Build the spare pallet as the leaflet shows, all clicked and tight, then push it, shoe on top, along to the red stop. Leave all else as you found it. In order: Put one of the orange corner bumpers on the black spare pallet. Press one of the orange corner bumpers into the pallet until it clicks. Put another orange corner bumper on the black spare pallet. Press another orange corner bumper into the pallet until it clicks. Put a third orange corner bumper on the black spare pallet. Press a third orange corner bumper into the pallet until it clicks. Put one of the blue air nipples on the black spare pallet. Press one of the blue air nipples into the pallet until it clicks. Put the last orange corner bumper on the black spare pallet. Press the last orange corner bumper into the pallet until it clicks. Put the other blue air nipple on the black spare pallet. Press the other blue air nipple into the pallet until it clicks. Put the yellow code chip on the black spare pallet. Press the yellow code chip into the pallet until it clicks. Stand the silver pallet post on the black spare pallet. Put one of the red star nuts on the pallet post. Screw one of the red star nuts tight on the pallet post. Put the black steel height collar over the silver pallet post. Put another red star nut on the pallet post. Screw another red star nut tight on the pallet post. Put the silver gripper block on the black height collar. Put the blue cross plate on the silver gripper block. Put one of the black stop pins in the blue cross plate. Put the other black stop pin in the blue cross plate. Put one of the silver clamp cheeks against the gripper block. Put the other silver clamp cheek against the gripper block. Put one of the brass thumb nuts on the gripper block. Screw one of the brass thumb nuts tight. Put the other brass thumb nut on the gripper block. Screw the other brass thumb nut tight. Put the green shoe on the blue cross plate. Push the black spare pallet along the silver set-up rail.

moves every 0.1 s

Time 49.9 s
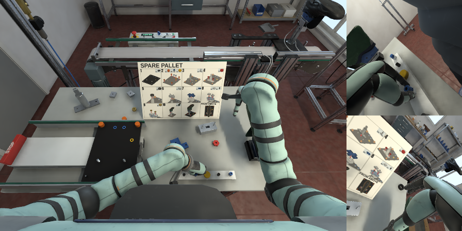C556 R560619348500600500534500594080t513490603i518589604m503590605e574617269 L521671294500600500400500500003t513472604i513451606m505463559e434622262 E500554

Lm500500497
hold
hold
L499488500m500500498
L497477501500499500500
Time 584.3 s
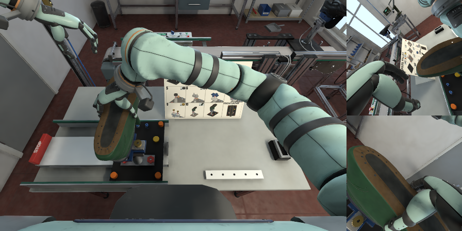C556 R461586312499600500400499501074t514498605i517586605m503584606e553568314 L436562348500600500413500451046t513490605i520432606m505431605e374536280 E500554

hold
R501498499
R500502499500499500500
R501503499
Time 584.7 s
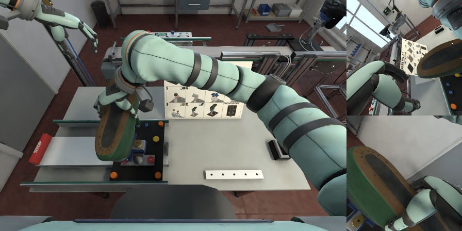C556 R461587312499600500400499501074t513498605i517586605m503584606e553569314 L435562348500600500413500451046t513490605i520432606m505431605e374536280 E500554

R501502499
R502501498
R502500498
hold
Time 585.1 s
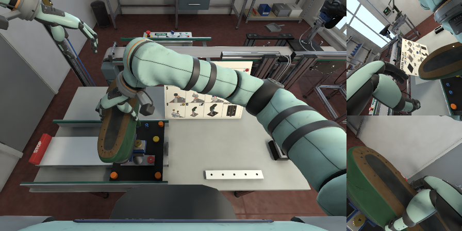C556 R460591312499600500400499500075t513498605i517586605m503584606e553571313 L436562348500600500413500451046t513490605i520432606m505431605e374536280 E500554

R501497499
R501497499
hold
hold
R501493499
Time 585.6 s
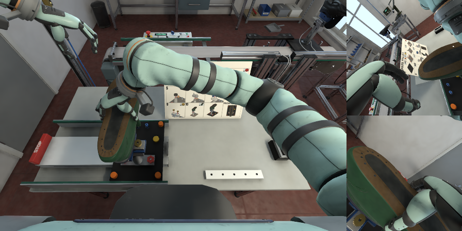C556 R460591312499600500400499500074t513498605i517586605m503584606e553571313 L435562348500600500413500451046t513490605i520432606m505431605e374536281 E500554

R502489498
R502490496
R501493495
R501497496t501541498m501486500
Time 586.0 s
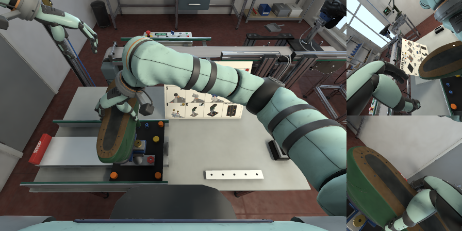C556 R460590311499600499400499500074t513498605i517586605m503584606e553570313 L436562348500600500413500451046t513490605i520432606m505431605e374536280 E500554

R501500497
hold
R502497498
hold
hold
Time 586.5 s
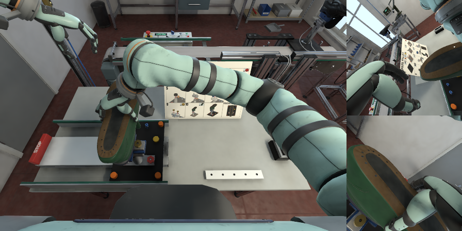C556 R460591312499600499400499500075t512497605i517586605m504584606e553571313 L435562348500600500413500451046t513490605i520432606m505431605e374536280 E500554

R501492498500500500500
R501488498
R502489500
R502493502
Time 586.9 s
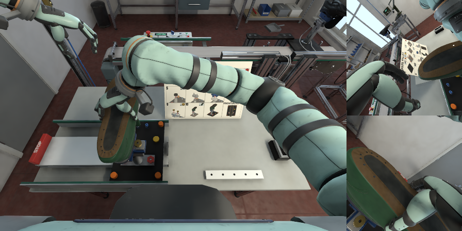C556 R460589312499600499400499500075t512497605i517586605m504584606e553570313 L435562348500600500413500451046t513490605i520432606m505431605e374536280 E500554

R502498501
R501501499
hold
hold
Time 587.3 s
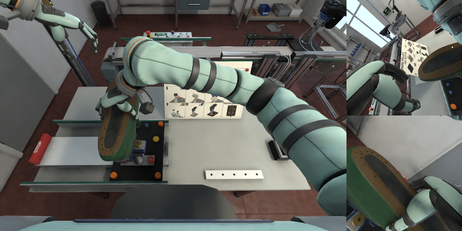C556 R460590313499600499400499500075t511497605i517586605m504584606e553570313 L435562348500600500413500451046t513490605i520432606m505431605e374536280 E500554

Rt504541498
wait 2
R502494498
R502490497
R501491496
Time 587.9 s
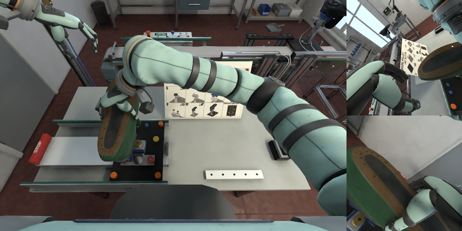C556 R460590312499600499400499500075t512497605i517586605m504584606e553570313 L435562348500600500413500451046t513490605i520432606m505431605e374536280 E500554

R501494495
R502498496t504541498
R502500498
hold
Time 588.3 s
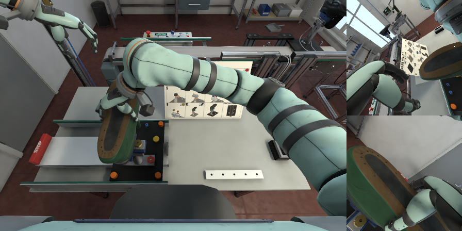C556 R460591312499600499400499500075t513497605i517586605m504584606e553571313 L436562348500600500413500451046t513490605i520432606m505431605e374536280 E500554

R501495498
hold
R502494498
hold
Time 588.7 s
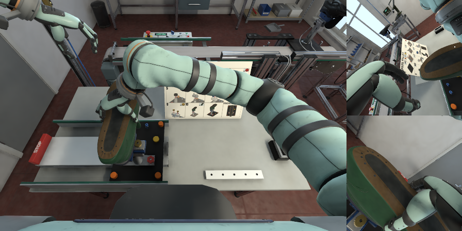C556 R460591312499600499400499500075t514497605i517586605m504584606e553571313 L436562348500600500413500451046t513490605i520432606m505431605e374536280 E500554

R502495498
R501499498
R501502498
R502501499
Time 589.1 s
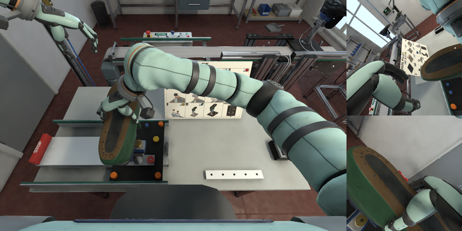C556 R460593312499600499400499500075t514497605i517586605m504584606e553572313 L436562348500600500413500451046t513490605i520432606m505431605e374536280 E500554

R502503499t501527501i500483503m500491500
R501502498t500506501i500496501m500498500
Rt500499500i500501500m500501500
Ri500501500m500501500
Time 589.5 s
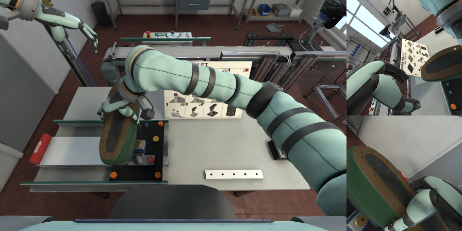C556 R460594312499600499400499500079t513495604i517588604m503585606e553573313 L435562348500600500413500451046t513490605i520432606m505431605e374536281 E500554

Rt501500500i500501500m500502500
Rt501500500
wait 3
Rt501502501i500497501
hold
Rt502503501
Rt502504501
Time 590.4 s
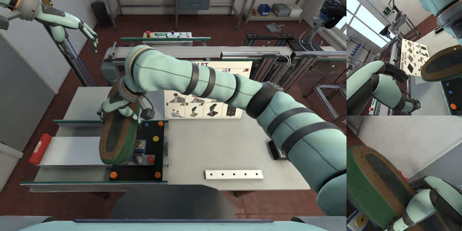C556 R460594312499600499400499500080t514491604i517590604m503587606e553573313 L435562348500600500413500451046t513490605i520432606m505431605e374536281 E500554

Rt502505501
hold
Rt501504501i501498501
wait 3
Rt500503500i500496501
Rt500504500
Ri500496501
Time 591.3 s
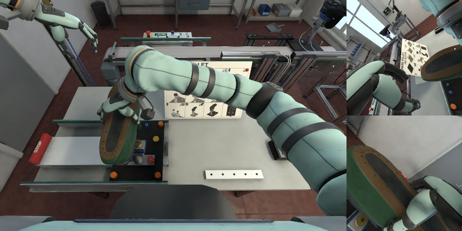C556 R460594312499600499400499500079t514495604i517588604m503587606e553573313 L435562348500600500413500451046t513490605i520432606m505431605e374536281 E500554

Rt500503500
hold
Ri500499500
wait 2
Ri500498500
Ri499497501
Ri499496501
Rt501501500i500494502
hold
Ri500494501
Ri500494501
Ri500494501
Ri500494501
Rt500502500
Ri500493502
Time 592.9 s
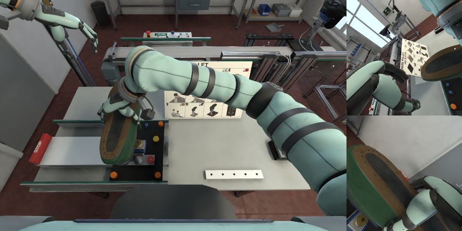C556 R460594312499600499400499500076t514495604i517582605m503587606e553573313 L435562348500600500413500451046t513490605i520432606m505431605e374536281 E500554

Ri500492502
hold
hold
hold
hold
hold
hold
hold
hold
hold
Rt499503500
hold
hold
hold
hold
hold
Rt500502500
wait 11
Rt501503500
hold
hold
Rt501502500
hold
hold
hold
hold
hold
hold
Rt501502500
hold
hold
hold
hold
Rt501503500
hold
hold
hold
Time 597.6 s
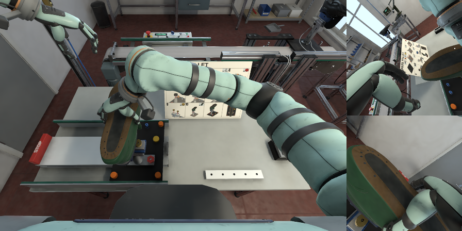C556 R460594312499600499400499500077t516494603i517581606m503587606e554573313 L435562348500600500413500451046t513490605i520432606m505431605e374536281 E500554

Rt502502500
hold
hold
hold
hold
hold
hold
hold
hold
hold
hold
hold
hold
hold
hold
hold
Rt501503500
Rt500503501
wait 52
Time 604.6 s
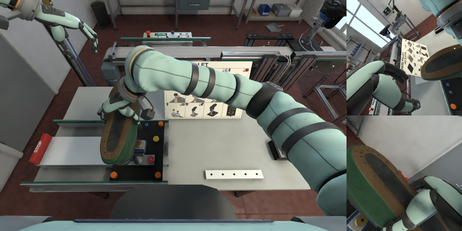C556 R460594312499600499400499500077t516494603i517581606m503587606e553573313 L435562348500600500413500451046t513490605i520432606m505431605e374536281 E500554

R502489499 L502487498
R502478499e497488504 L501474498
R502472498 L501463499
R505472499t498506502i501497501m500499499 L502455498
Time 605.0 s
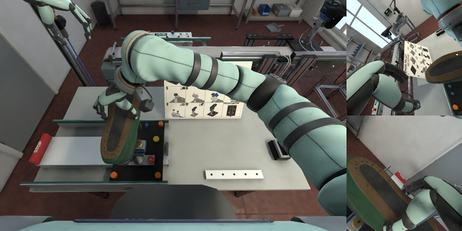C556 R461586312499600499400499500072t516496604i517577607m503587606e553568314 L435550348500600500413500451046t513490605i520432606m505431605e376532282 E500554

R519478505500502500500t497504501i501504499m500497499 L502451498
R534486511500503500500t497502501i501507499m500496500 L502453499
R547493516500505500500t498500500i500507498m500495500e541502497 L503462499
R555499519500507500500i500504499m500495500e548507492 L503472499
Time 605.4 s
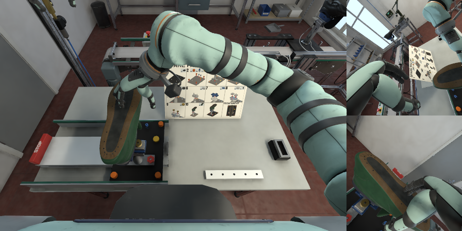C556 R477581318498600500400498507070t513499605i518583606m503582605e565565315 L435532348500600500413500451046t513490605i520432606m505431605e380524285 E500554

R557503519500508499500t499499500m500495500e551507488 L502484498
R556505519500508499500t500499500m500495500
R556506519500509499500m500495500
R556507519500510499500t500499500m500495500
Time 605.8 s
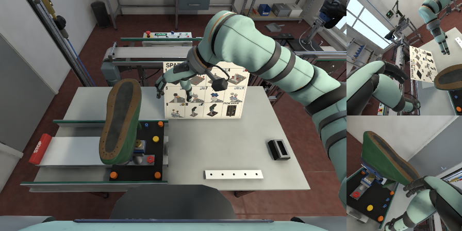C556 R501583327499600500402499520069t513498605i518584605m504576605e587568308 L435530348500600500413500451046t513490605i520432606m505431605e381523286 E500554

R556509519500510499500m500495500e542506474
R557510520500511499500m500495500e538507472
R557511520500511499500t500499500m500495500e534505471
R557513520500510499500m500495500e531504471
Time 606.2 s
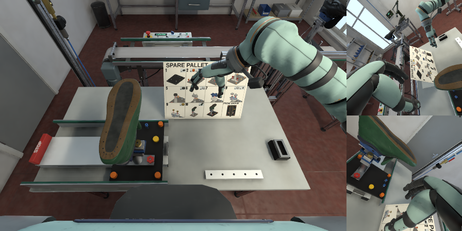C556 R526588336499600500407499535067t513497605i518584605m504570605e605570295 L435530348500600500413500451046t513490605i520432606m505431605e380523286 E500554

R556514519500509499500m500495500e526504472
R555515519500509499500m500495500e521505473 L500499499
R554517519500508499500m500495500e516506476
R550520517500507499500m500495500
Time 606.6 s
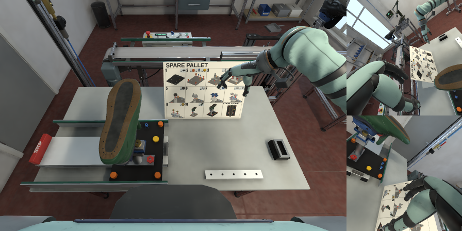C556 R550596345499600500412499547064t513497605i518584605m504564605e615572283 L435530348500600500413500451046t513490605i520432606m505431605e380523286 E500554

R538521513500505499500m500495500
R525519508500503499500m500495500
R513511503t500499500m500495500
Rm500495500
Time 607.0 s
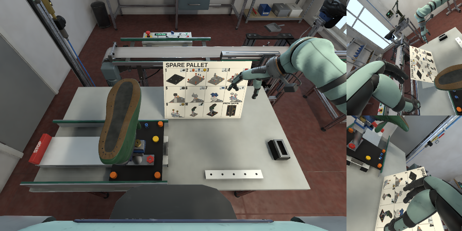C556 R559602348499600500413500550062t513496605i518584605m504559605e617575278 L435530348500600500413500451046t513490605i520432606m505431605e380523286 E500554

Rm500495500
R499499499m500495500
Rm500495500
Rm500495500
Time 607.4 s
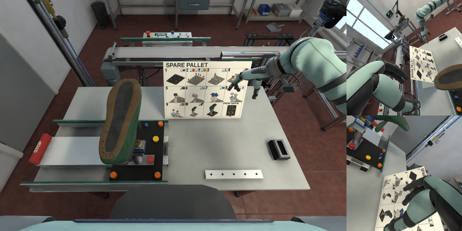C556 R560602348500600500413500550060t512496605i518584605m504552605e617575278 L435530348500600500413500451046t513490605i520432606m505431605e380523286 E500554

R499499499m500495500
Rm500495500
R499498500m500495500
Rm500494500
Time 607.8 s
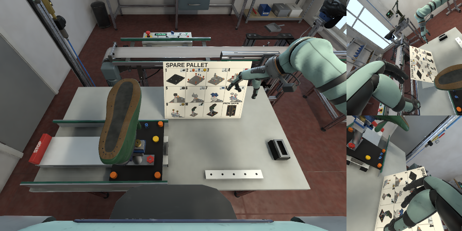C556 R559602348500600500413500550057t512496605i518584605m504546606e617575278 L435530348500600500413500451046t513490605i520432606m505431605e380523286 E500554

Ri500499500m500498500
Rt501516501i500489501m500496497
Rt500502500i500497500m500498500
Rt500502499i500497499m500498500 B500504500
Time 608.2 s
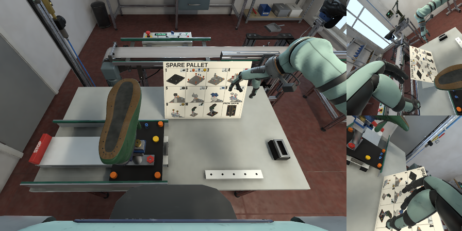C556 R559602348500600500413500550043t513504606i518577606m504542604e617575278 L435530348500600500413500451046t513490605i520432606m505431605e380523286 E500554

Rt500499499i500499499 B500515500
Ri500496499 B500528500
Rt500504500i500494500 B500539500
Rt500505500i500494500 B499549501
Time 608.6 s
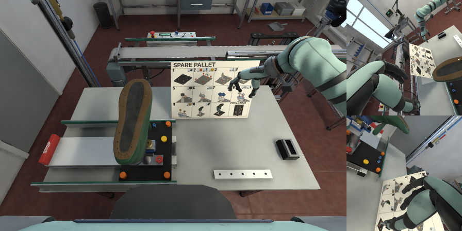C556 R557603348499600500413500550041t513503605i518574605m504542605e616575279 L434529348500600500413500451046t513490605i520432606m505431605e380523285 E500554

Rt500505500i500494500 B499556501
Rt500505500i500494500 B500560500
Rt500506500i500494500 B500561500
Rt500506500i500495500 B499559501
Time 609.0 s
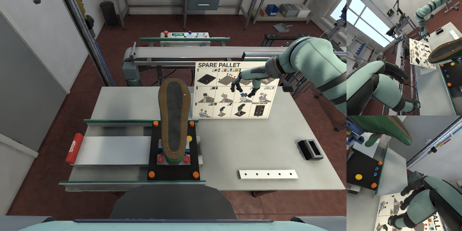C556 R559602348500600500414500550032t513510605i518567605m504542605e621575278 L435530348500600500413500451046t513490605i520432606m505431605e385523286 E500554

Rt500507500i500495500 B499554501
Rt500507500i500495500 B500546500
Rt500507500 B500536500
Rt500506500i500496500 B500524501
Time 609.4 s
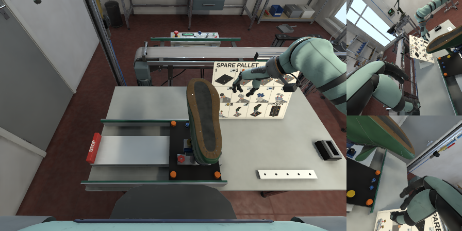C556 R560602348501600500413501550021t513517605i518561605m504542605e621575278 L436530348501600500413501451046t513490605i520432606m505431605e384523286 E500554

Rt500506500i500496500 B500511501
Rt500506500i500496500
Rt500506500i500496500
Rt500506500i500496500
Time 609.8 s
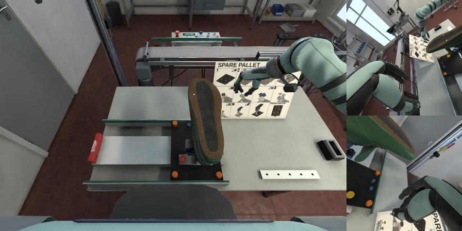C556 R559603348500600500414500550012t513524605i518557605m504542605e616575278 L436529348500600500413500451046t513490605i520432606m505431605e380523286 E500554

Rt500506500i500496500
Rt499506499i500496500
Rt499506499i500496500
Rt500505500i500496500
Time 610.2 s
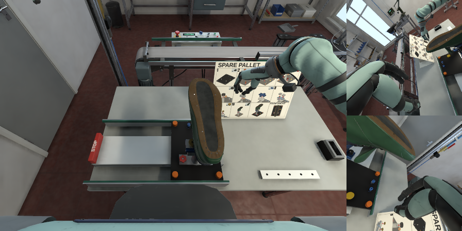C556 R559602348500600500413500550003t512531604i518552605m504542605e617575278 L435530348500600500413500451046t513490605i520432606m505431605e381523286 E500554

Rt500504500i500496500
Rt500504500i500496500
Rt500504500i500496500
R500502499i500495500 L500502499
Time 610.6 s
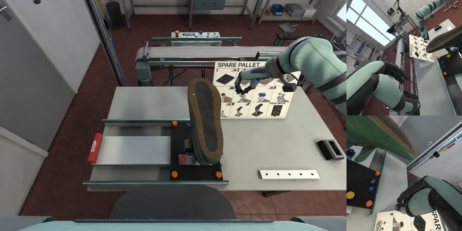C556 R559603348500600500413500550000t513535605i518547605m504542605e616575278 L435530348500600500413500451046t513490605i520432606m505431605e380523286 E500554

R499508499i500495500e504500501 L499509499e501513504
R499515499t500502500i500495500e507503502 L498516499e501522506
R499522499t501515494i499491496m500495498e505512503 L499522500e500527505
R500524500t503525488i499486492m500492496e504515502 L500524500e499527504
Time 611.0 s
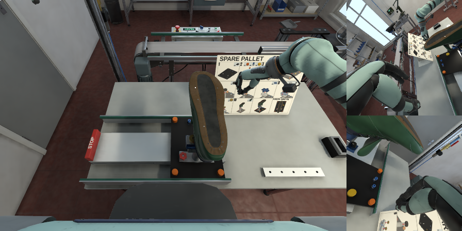C557 R559604347500600500414500550000t512537604i517543605m503541605e619570277 L435531347500600500413500451046t513490605i520432606m505431605e380523285 E500554

R501523499t501514495i499493496m500496498e503516502 L501524499e499526504
R500519499t502507498i501496499m501499500e503515503 L501519499e499523504
R500518499500500500500t502502499i503499500m501500500e503515503 L500518498e500521504
R500520498t501501499e503516503 L499519498499500500500e499523504
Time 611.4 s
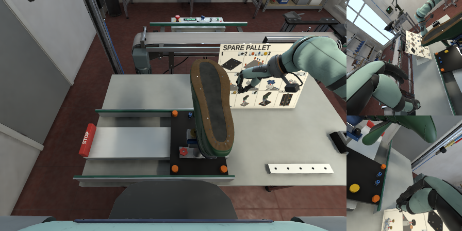C559 R559604343500600500413500550000t512538604i518545606m503541605e620567274 L435531344500600500413500451046t513490605i520432606m505431605e379524283 E500554

R500519498m500500499e503516503 L499519498e499523505
R500518499t500503498m500499499e503516503 L500518499e499522504
R500518499t500503499e503515503 L500518499e498522504
R500515499e503512503 L500516497e499521504
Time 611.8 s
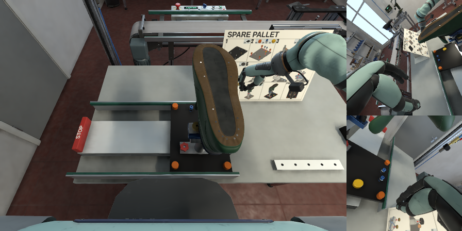C560 R559603339500600500414500550000t512537604i518545605m503541605e622563270 L435530339500600499413499450046t513490605i520432606m505431605e378524280 E500554

R500508499e504508504 L500509497501500500500e500517504
Re503503503 L500501497e500509504
R500499498i500498499 L500498497
hold
